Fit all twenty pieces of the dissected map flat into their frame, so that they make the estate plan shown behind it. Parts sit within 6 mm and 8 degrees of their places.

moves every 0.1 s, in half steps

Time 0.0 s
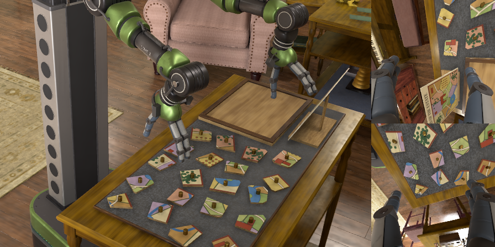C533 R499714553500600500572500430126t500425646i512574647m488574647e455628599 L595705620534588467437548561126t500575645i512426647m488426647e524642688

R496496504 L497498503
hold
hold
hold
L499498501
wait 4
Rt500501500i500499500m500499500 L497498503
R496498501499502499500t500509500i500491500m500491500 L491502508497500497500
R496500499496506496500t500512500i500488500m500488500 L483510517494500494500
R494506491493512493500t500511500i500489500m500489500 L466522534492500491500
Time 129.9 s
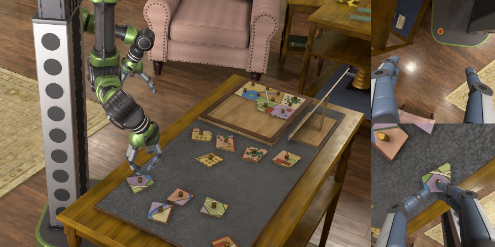C533 R483753575501600500406501465015t500483645i512515646m488515646e446715651 L464781750516599499401516503126t500575645i512426647m488426647e392694752

R485512481499506501500
hold
hold
R500500500
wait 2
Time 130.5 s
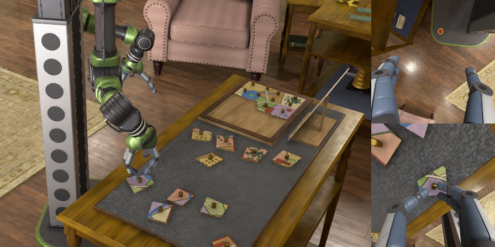C533 R482754573500600500406500466015t500483645i512515646m488515646e447715650 L464781750516599499401516503126t500575645i512426647m488426647e392694752

hold
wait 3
R501516501
R501528501t500503500i500497500m500496500
R501534501t500504500i500496500
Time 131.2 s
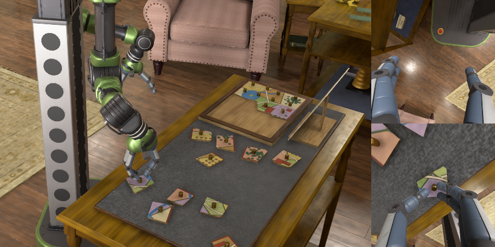C533 R482756574500600500406500466012t500485645i512514646m488514646e447715650 L464781750516599499401516503126t500575645i512426647m488426647e392694752

R500528500t500504500i500496500m500495500
R500518500t500504500i500496500m500495500
Rt500504500i500496500m500495500
Rt500504500i500496500m500495500
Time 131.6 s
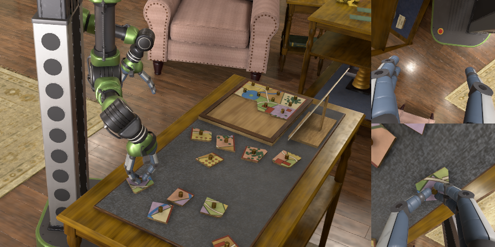C533 R482759573500600500406500466003t500489646i512510647m488509647e447715651 L464781750516599499401516503126t500575645i512426647m488426647e392694752

Rt500501499i500499499m500499499
Rt500501499
R500498500
R500480500
R501458501i500499500
R511440509500498500500
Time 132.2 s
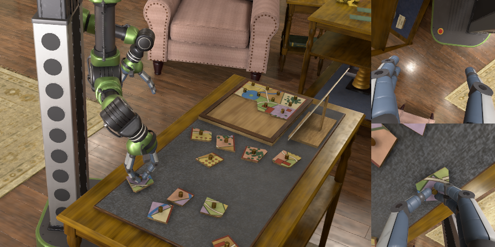C533 R482757573500600500406500466004t500489645i512510646m488509646e447715650 L464781750516599499401516503126t500575645i512426647m488426647e392694752

R527436522501496499500
R555448544501492499500
R581462569500486500500
R602478593500482500500
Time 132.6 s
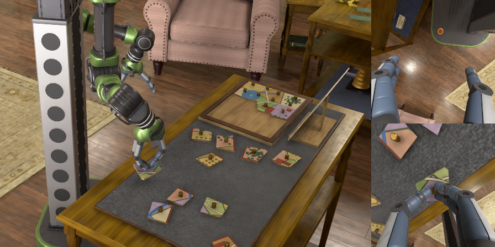C533 R489748579500600500407500463004t500489645i512510646m488509646e445715651 L464781750516599499401516503126t500575645i512426647m488426647e392694752

R613488610500480500500
R615496620501478499500m500499500
R616498627501478499500
R612500631501478499500
